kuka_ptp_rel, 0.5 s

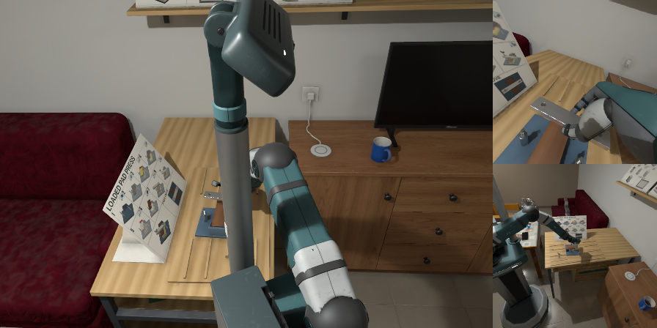R joints -87 59 84 -8 36, 68 706 125, -34 24 -91, 52 85 3, 14, tips 15 26 125, 15 66 126, 6 45 63. Torso joints 756. Base. Camera -207 -292 1099, 27 73 -63, 93 -37 -4

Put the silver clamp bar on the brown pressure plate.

PTP_REL {A1 -2.24, A2 0.28, A3 3.78, A4 -3.29, A5 -0.31}
GRIP(0.0)
